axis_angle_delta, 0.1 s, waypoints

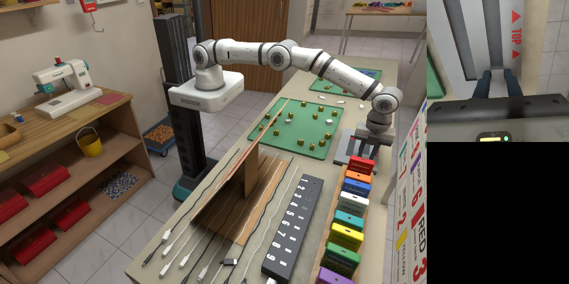R 811 -122 35, 0 0 -100, 100 1 0, 27. Base. Camera 737 -964 642, -47 65 -59, 84 53 -9

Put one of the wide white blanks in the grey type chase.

position: 0.0 0.1 0.1; rotation: -0.11 -0.93 -0.34 0.5; gripper: 3.4
base: 0.0 0.0 0.0
